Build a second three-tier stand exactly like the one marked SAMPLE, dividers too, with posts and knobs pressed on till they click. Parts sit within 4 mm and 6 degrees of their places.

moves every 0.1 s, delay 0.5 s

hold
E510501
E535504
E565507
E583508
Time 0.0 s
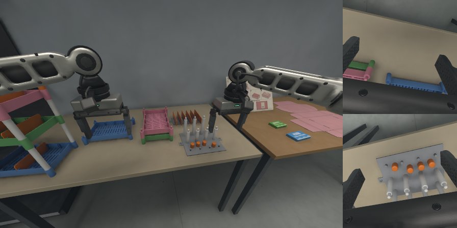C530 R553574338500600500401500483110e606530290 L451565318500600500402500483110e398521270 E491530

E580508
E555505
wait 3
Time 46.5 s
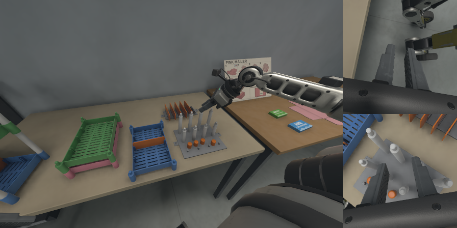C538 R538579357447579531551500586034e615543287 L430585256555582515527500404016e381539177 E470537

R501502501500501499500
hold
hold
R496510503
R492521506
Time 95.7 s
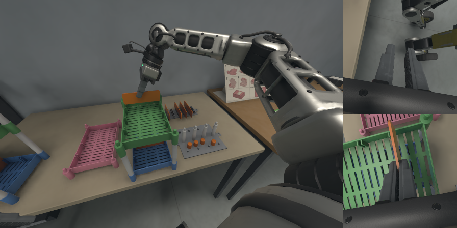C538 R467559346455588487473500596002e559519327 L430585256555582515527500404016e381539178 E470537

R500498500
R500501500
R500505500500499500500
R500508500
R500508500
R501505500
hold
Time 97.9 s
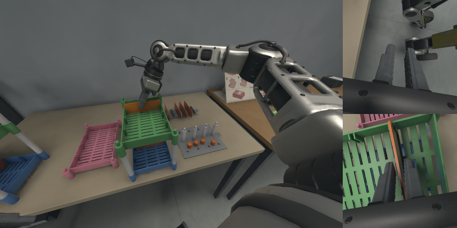C538 R467569345455588487471500596014e560523327 L430585256555582515527500404016e381539178 E470537

R529485521500513501500
R535494525500516501500
R537501527500518501500e531503490
R536507527500518501506e528503490
R533514526500518501500
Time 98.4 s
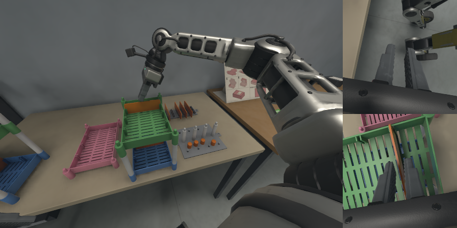C538 R470560347454588489476500597014e561521327 L430585256555582515527500404016e381539178 E470537

R531520525500518501500
R529527525500518501500
R526531525500518501500
R525536524501518501500
R524539524501518501500
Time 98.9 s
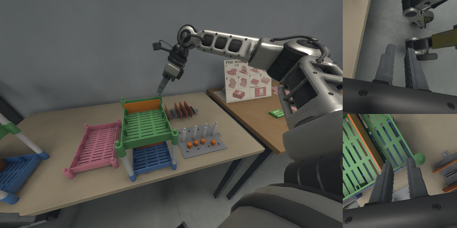C538 R489559361451587504508500600020e576521322 L430585256555582516527500404016e381539178 E470537

R522539524501518502500
R521536524501518502500
R520532524501518501500
R519527524501518500500e497503502
R518522525501518501500e495500503
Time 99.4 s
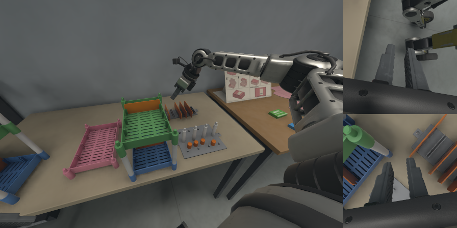C538 R504576374453586521541500591020e586528319 L430585256555582515527500404016e381539177 E470537

R516516526502518501500e494503504
R515511526502518501500e491504506
R514507526501518501500e490502506
R513503527501518500500e487501507
R513501526501517500500e485499508
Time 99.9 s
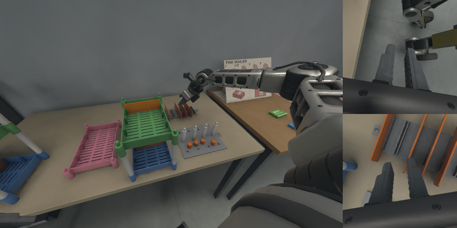C538 R515594388461584537569500572020e587533318 L430585256555582515527500404016e381539177 E470537

R511502524502516500500
R510502520502514500500
R507505514501510500500
R505506509500506500500
R502504504500503500500
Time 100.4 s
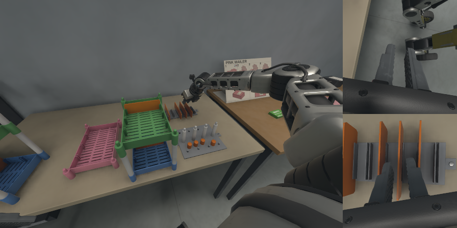C538 R522599402475583550589500545020e582534322 L429585256555582516527500404016e381539177 E470537

hold
R500501500
hold
R500501500
R500508499
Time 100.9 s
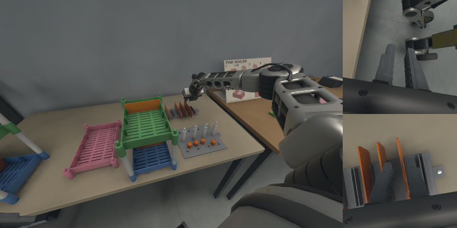C538 R526601411485582555596500527020e576535324 L430585256555582515527500404016e381539177 E470537

R500516499
R500522499
R500524499
R501521499
R501515499
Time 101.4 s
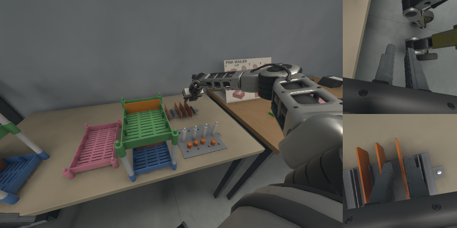C538 R526601411485582555596500526020e575535325 L430585256555582515527500404016e381539178 E470537

R500508499
hold
hold
R500500500500500500480
hold
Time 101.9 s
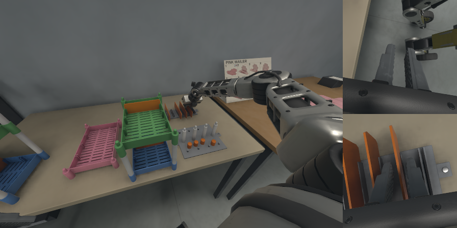C538 R527613410485582555596500526020e573540325 L430585256555582515527500404016e381539177 E470537

hold
hold
R500498500
R500490500
R499480499500499500500
R494468494500495500500
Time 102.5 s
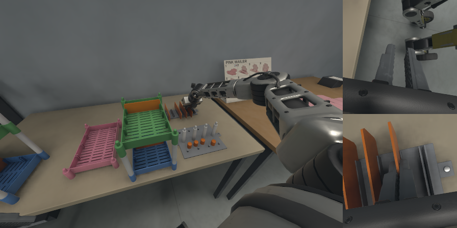C538 R527614410485582555596500527002e573540325 L430585256555582515527500404016e381539177 E470537

R490461488500491500500e515482493
R484461481500487500500e516482492
R481467476500483500500
R482471472500482500500
R485473468499482500500
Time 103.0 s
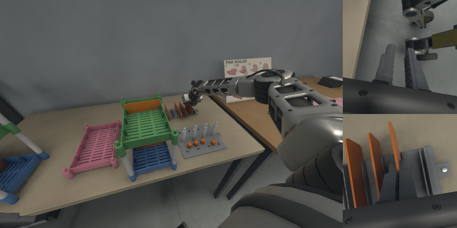C538 R526608410484582555596500528002e574539325 L430585256555582515527500404016e381539177 E470537

R489473463499482500500
R492472460500482500500
R494472458500482500500
R495472456499482500500
R496472455499482500500
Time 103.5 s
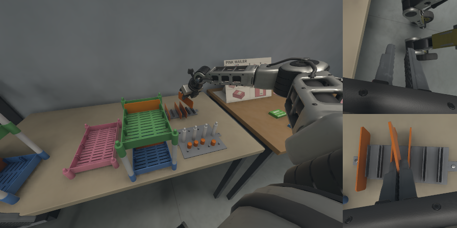C538 R518589397470582549584499554002e583531321 L430585256555582515527500404016e381539177 E470537

R496472454499482501500
R494474454499481500500
R491477455499481500500
R486480457499482500500
R482484459499482500500
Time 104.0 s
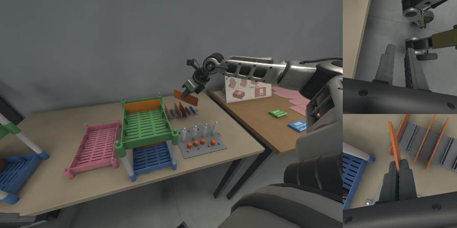C538 R514574375455582536562499579002e595530312 L430585256555582515527500404016e381539177 E470537

R477487461500482500500e493491505
R473490462500482500500e490488508
R468493463499482500500
R464497465499482500500
R461500467500482500500
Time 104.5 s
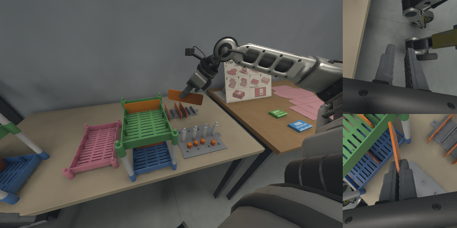C538 R509561350446582519532500595002e602531307 L430585256555582515527500404016e381539178 E470537

R460502468500482501500
R463504472499484501500
R468505476499487500500e472489514
R477506483500490500500
R486506490501494501500
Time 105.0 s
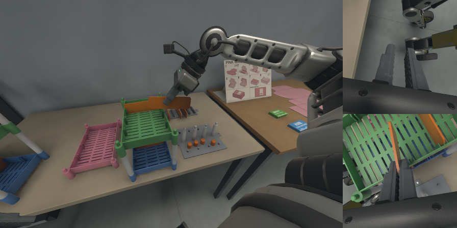C538 R493557330443582499498500600002e594525312 L430585256555582515527500404016e381539177 E470537

R494504495500497501500
hold
hold
hold
R501503500
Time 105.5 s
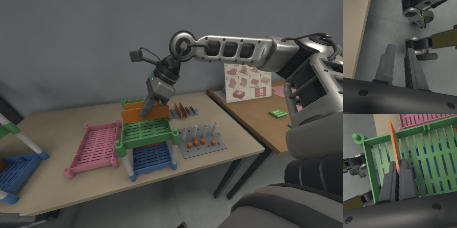C538 R476559317445582485473500596002e579519321 L430585256555582515527500404016e381539178 E470537

R501505499
R501506499500501500500
R500506500
R500508501
R500508500
R500505500
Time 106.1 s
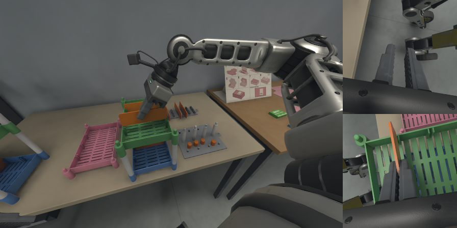C538 R475561316445582484471500596002e578520321 L430585256555582515527500404016e381539178 E470537

hold
hold
R500500500
R500501500
R500506500
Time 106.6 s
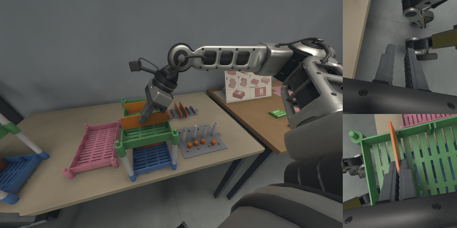C538 R475564316445582484472500596002e578521322 L430585256555582515527500404016e381539177 E470537

R500510500
R500512500
R500511500500500500512
R500507500
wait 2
R500498500
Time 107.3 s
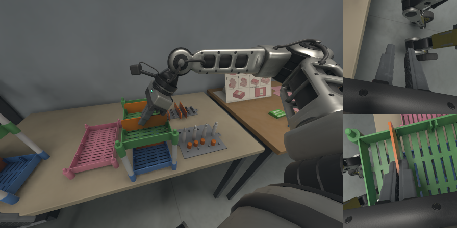C538 R475567316445582484472500596002e578522322 L430585256555582515527500404016e381539177 E470537

R500489500
R502479500
R511475503500503500500
R522477507500506500500
R535486511500510501500
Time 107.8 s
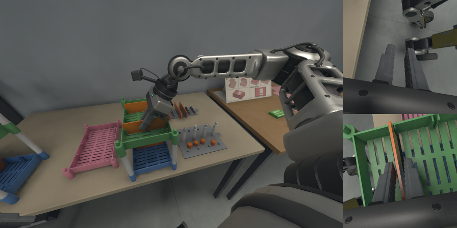C538 R475570316445582484472500596014e578524322 L430585256555582515527500404016e381539178 E470537

R544495514500513501520
R549502516499514501500
R549507516499515501500
R547514517500515501500
R545519518500515501500
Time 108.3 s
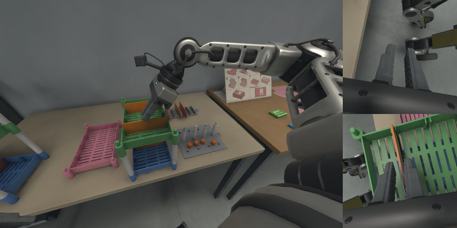C538 R480560317444582487477500597014e583522319 L430585256555582515527500404016e381539178 E470537

R542524519500516501500
R540528519501516501500e521522462
R540530519501516501500e517520464
R540528518500515501500e514518465
R542527518500515501500
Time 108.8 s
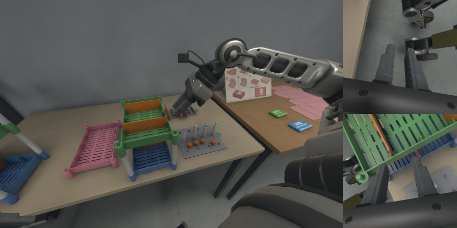C538 R506562326440580502503500600034e605533303 L429585256555582516527500404016e381539177 E470537

R543525519501515501500
R545524519501515500500
R544522518500515500500e505508474
R539520516500513501500e502508481
R531519514501511501500e501506486
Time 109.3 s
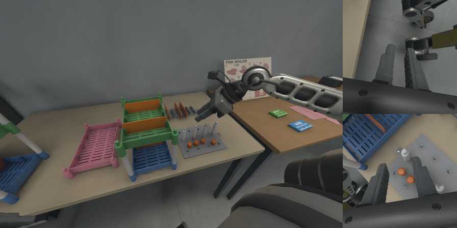C538 R528577337441578520533500595034e617544282 L429585256555582516527500404016e381539177 E470537

R521516511501508500500e500502494
R511513507500505500500e500501498
R505507504
hold
hold
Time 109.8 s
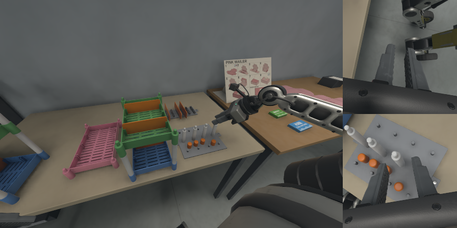C538 R551589347447577536557501582034e621549267 L430585256555582515527500404016e381539178 E470537

R499500500
R499502500
R496510502
R493520505
R490526508
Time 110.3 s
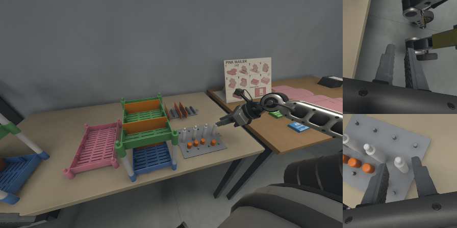C538 R558595350450577540563501577034e621550265 L430585256555582516527500404016e381539177 E470537

R490528509
R491524507
R493518505
R497509503
hold
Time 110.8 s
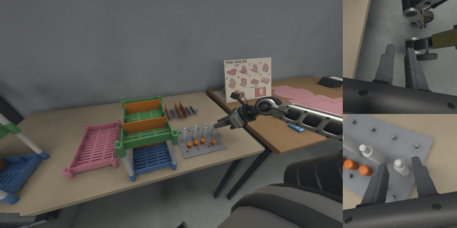C538 R555601352450577540563501577034e621549268 L430585256555582515527500404016e381539178 E470537

hold
R500500500500500500466
hold
hold
hold
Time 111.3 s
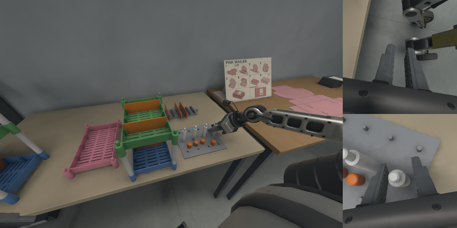C538 R552611355450577540563500577034e619546277 L430585256555582515527500404016e381539177 E470537

R500499500
R500491500
R499482500
R494473504
R488467509500501500500
R479465515
R471466519500502500500
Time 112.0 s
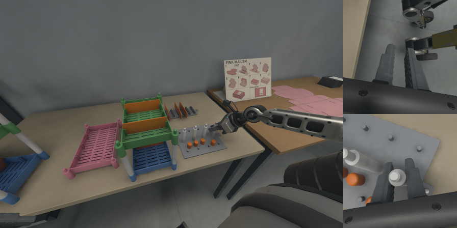C538 R552610355450577540563500577017e619546277 L430585256555582515527500404016e381539177 E470537

R466467519
R464467515501502500500
R462468509
R461469504500501500500
R460469501500502500500
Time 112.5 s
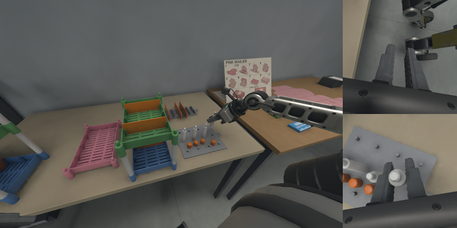C538 R546596358451577541564500577017e618545280 L430585256555582515527500404016e381539178 E470537

R460469499
R461468499500501500500
R462468499500501501500
R462467500500501501500e473475522
R463468501500502500500e470474521
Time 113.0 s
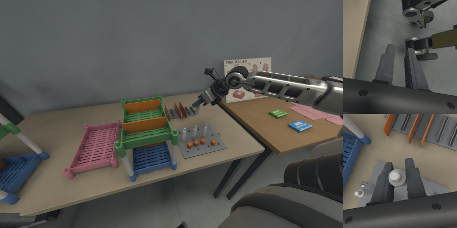C538 R526578365452577543566500575017e610537297 L430585256555582515527500404016e381539177 E470537

R466472501
R471479502500501500500
R478485504
R485493504
R492498502
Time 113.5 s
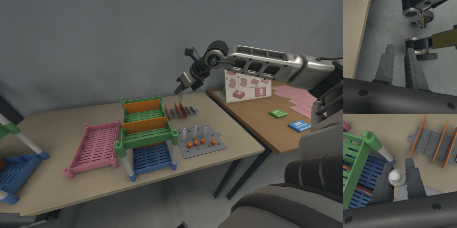C538 R505561364453577544568501573017e596527311 L430585256555582515527500404016e381539177 E470537

hold
hold
R501500500
hold
hold
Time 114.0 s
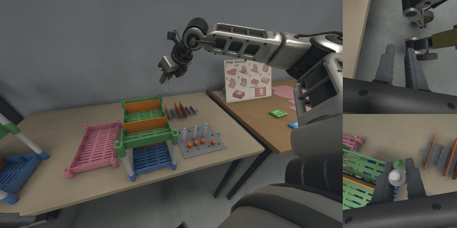C538 R491550366454577545570500571017e584519318 L430585256555582515527500404016e381539178 E470537

R491501506
R482504512
R481508512
R486511509
R493512505
R498512501
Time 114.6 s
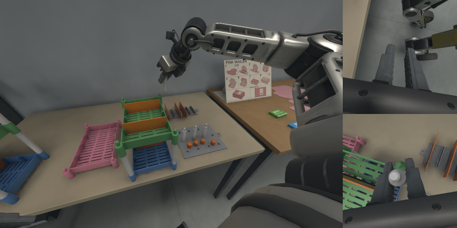C538 R490550366454577545570500572017e583519318 L430585256555582515527500404016e381539178 E470537

R500512499
R500512500
R500515500
R500516500e501502500
R501515500
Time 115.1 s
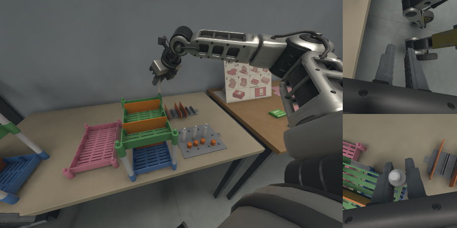C538 R483555371454577545570500572017e576519322 L430585256555582515527500404016e381539177 E470537

hold
R500509500
R500504500
R500500500
R500497500
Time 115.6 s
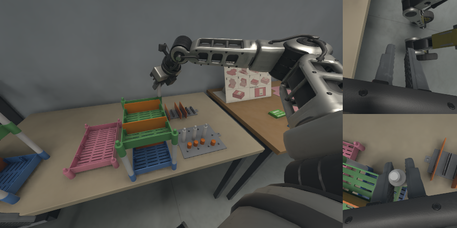C538 R482559371453576546570500572017e576520323 L429585256555582516527501404016e381539178 E470537

R500496500
R500496500
hold
hold
R500501500
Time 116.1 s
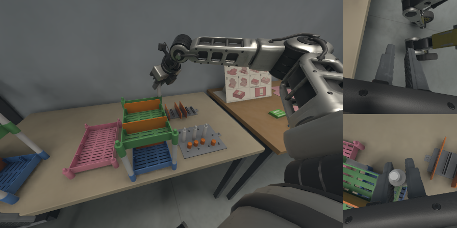C538 R483559371454576545570500572017e576520322 L430585256555582515527500404016e381539177 E470537

R500503500499500500511
hold
hold
hold
R502500499
R506493494
